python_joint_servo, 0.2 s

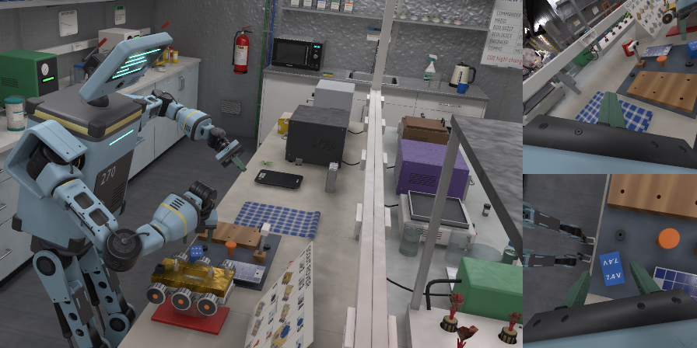R joints 66 22 -61 102 73 -95 -44, 398 -27 95, -14 29 -95, 92 40 -1, 69. L joints 103 96 -111 115 165 -18 48, 447 386 211, 73 -61 -31, -63 -43 -64, 0. Torso joints 501. Base. Camera 846 -1487 953, -16 92 -37, 98 20 9
right.servo_j([1.153, 0.377, -1.063, 1.783, 1.282, -1.667, -0.763])
right.gripper.move(0.069)
left.servo_j([1.805, 1.680, -1.936, 2.012, 2.880, -0.321, 0.837])
left.gripper.move(0.000)
torso.move(0.501)
base.move(0.000, 0.000, 0.000)

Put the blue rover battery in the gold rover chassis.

right.servo_j([1.124, 0.374, -1.083, 1.754, 1.250, -1.631, -0.793])
